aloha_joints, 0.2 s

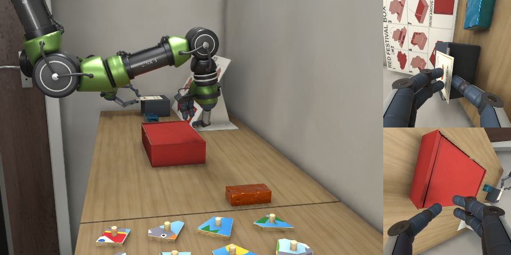R joints 0 10 97 4 -99 -113, 522 -125 134, -14 64 -76, -41 66 63, 17, tips 0 -17 145, 12 17 146, -12 17 146. L joints 67 -9 98 30 -78 -69, 395 511 79, 95 0 -33, -33 -3 -94, 10, tips 0 14 145, 12 -14 147, -12 -11 147. Torso joints 699. Base. Camera 319 -1171 394, 18 95 -26, 98 -19 0
[1.165, -0.161, 1.710, 0.515, -1.367, -1.204, 0.08, 0.000, 0.014, 0.145, 0.012, -0.014, 0.147, -0.012, -0.011, 0.147, 0.003, 0.182, 1.701, 0.071, -1.722, -1.977, 0.13, 0.000, -0.017, 0.145, 0.012, 0.017, 0.146, -0.012, 0.017, 0.146, 0.699, 0.000, 0.000, 0.000]

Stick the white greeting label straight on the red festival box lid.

[1.166, -0.165, 1.742, 0.512, -1.392, -1.192, 0.00, 0.000, 0.009, 0.145, 0.012, -0.009, 0.147, -0.012, -0.007, 0.147, -0.004, 0.191, 1.704, 0.025, -1.779, -1.926, 0.09, 0.000, -0.016, 0.145, 0.012, 0.016, 0.146, -0.012, 0.016, 0.146, 0.699, 0.000, 0.000, 0.000]
